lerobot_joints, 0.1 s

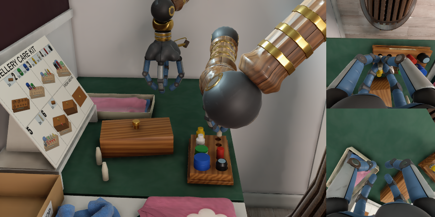R joints 63 75 -115 113 65 -74 -28, 556 -301 134, 0 0 -100, 9 100 0, 43, tips 0 -31 179, 30 0 179, 0 31 179, -31 0 179. L joints 24 48 -110 116 45 -94 53, 363 -80 88, -1 0 -100, -71 71 1, 12, tips 0 15 178, 17 1 178, 1 -16 179, -15 0 179. Torso joints 504. Base. Camera 491 952 652, 5 -90 -44, -100 -5 -1
{"right_j1.pos": 63.4, "right_j2.pos": 74.7, "right_j3.pos": -114.9, "right_j4.pos": 113.3, "right_j5.pos": 65.1, "right_j6.pos": -74.4, "right_j7.pos": -28.0, "right_grip.pos": 22, "right_thumb_x.pos": 0.0, "right_thumb_y.pos": -31.0, "right_thumb_z.pos": 178.7, "right_index_x.pos": 30.3, "right_index_y.pos": 0.4, "right_index_z.pos": 178.8, "right_middle_x.pos": -0.4, "right_middle_y.pos": 31.1, "right_middle_z.pos": 178.8, "right_ring_x.pos": -30.8, "right_ring_y.pos": 0.3, "right_ring_z.pos": 178.7, "left_j1.pos": 23.9, "left_j2.pos": 47.8, "left_j3.pos": -109.5, "left_j4.pos": 116.2, "left_j5.pos": 44.6, "left_j6.pos": -94.2, "left_j7.pos": 53.2, "left_grip.pos": 6, "left_thumb_x.pos": 0.0, "left_thumb_y.pos": 15.4, "left_thumb_z.pos": 178.3, "left_index_x.pos": 16.5, "left_index_y.pos": 0.6, "left_index_z.pos": 178.3, "left_middle_x.pos": 0.5, "left_middle_y.pos": -16.4, "left_middle_z.pos": 178.7, "left_ring_x.pos": -15.4, "left_ring_y.pos": -0.3, "left_ring_z.pos": 178.7, "t1.pos": 503.7, "forward.pos": 0.0, "left.pos": 0.0, "turn_left.pos": 0.0}

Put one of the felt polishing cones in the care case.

{"right_j1.pos": 63.5, "right_j2.pos": 74.7, "right_j3.pos": -114.9, "right_j4.pos": 113.3, "right_j5.pos": 65.1, "right_j6.pos": -74.4, "right_j7.pos": -28.0, "right_grip.pos": 22, "right_thumb_x.pos": 0.0, "right_thumb_y.pos": -31.0, "right_thumb_z.pos": 178.7, "right_index_x.pos": 30.4, "right_index_y.pos": 0.4, "right_index_z.pos": 178.8, "right_middle_x.pos": -0.4, "right_middle_y.pos": 31.7, "right_middle_z.pos": 179.1, "right_ring_x.pos": -31.2, "right_ring_y.pos": 0.3, "right_ring_z.pos": 178.8, "left_j1.pos": 24.1, "left_j2.pos": 47.5, "left_j3.pos": -110.0, "left_j4.pos": 115.7, "left_j5.pos": 44.1, "left_j6.pos": -93.5, "left_j7.pos": 52.8, "left_grip.pos": 0, "left_thumb_x.pos": 0.0, "left_thumb_y.pos": 5.3, "left_thumb_z.pos": 173.0, "left_index_x.pos": 1.4, "left_index_y.pos": 0.4, "left_index_z.pos": 170.1, "left_middle_x.pos": 0.4, "left_middle_y.pos": -0.5, "left_middle_z.pos": 169.4, "left_ring_x.pos": 0.8, "left_ring_y.pos": -0.3, "left_ring_z.pos": 169.4, "t1.pos": 503.8, "forward.pos": -0.1, "left.pos": 0.0, "turn_left.pos": 0.0}
